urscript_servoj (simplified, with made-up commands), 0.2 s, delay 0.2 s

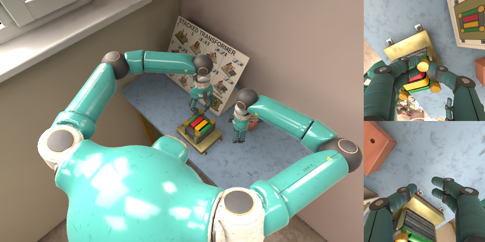R joints 75 60 -70 114 -97 85 50, 402 -178 76, -1 0 -100, -94 -34 1, 25, tips 0 -22 145, 12 21 147, -12 20 146. L joints 93 30 -78 82 -83 85 18, 447 -9 112, -11 -3 -99, 61 -79 -4, 13, tips 0 15 145, 12 -15 146, -12 -15 146. Torso joints 485. Base. Camera -96 -183 916, 48 24 -84, 37 -93 -6
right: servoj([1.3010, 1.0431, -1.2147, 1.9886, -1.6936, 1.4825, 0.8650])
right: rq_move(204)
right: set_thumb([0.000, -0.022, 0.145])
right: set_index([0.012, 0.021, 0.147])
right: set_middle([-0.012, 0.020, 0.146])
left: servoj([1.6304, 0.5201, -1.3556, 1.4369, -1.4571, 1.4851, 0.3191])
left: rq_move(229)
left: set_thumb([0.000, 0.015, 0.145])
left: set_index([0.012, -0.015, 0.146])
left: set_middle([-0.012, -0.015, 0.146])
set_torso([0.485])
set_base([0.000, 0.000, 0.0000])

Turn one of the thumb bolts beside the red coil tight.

right: servoj([1.3008, 1.0424, -1.2149, 1.9876, -1.6937, 1.4824, 0.8646])
right: set_index([0.012, 0.020, 0.147])
right: set_middle([-0.012, 0.021, 0.146])
left: servoj([1.6086, 0.5184, -1.3218, 1.4440, -1.4763, 1.5105, -0.6143])
left: rq_move(255)
left: set_thumb([0.000, 0.002, 0.139])
left: set_index([0.012, -0.004, 0.142])
left: set_middle([-0.012, -0.005, 0.142])
